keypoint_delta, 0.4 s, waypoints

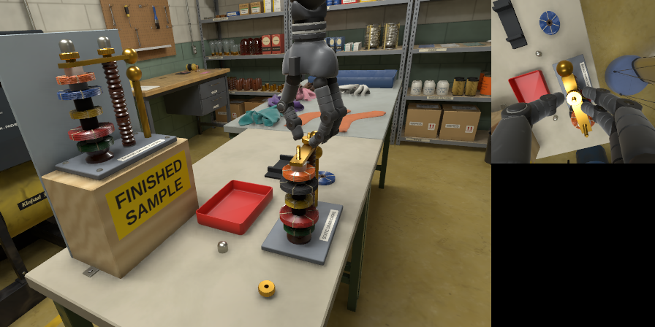R 113 205 587, 0 100 1, 67 0 -74, 29, tips 0 -27 177, 15 25 178, -15 25 178. Base. Camera 1306, -3 41 91, 100 8 0

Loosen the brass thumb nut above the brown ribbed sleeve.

R502501501535499507464500490t500501500i500500500m500500500 B500500500
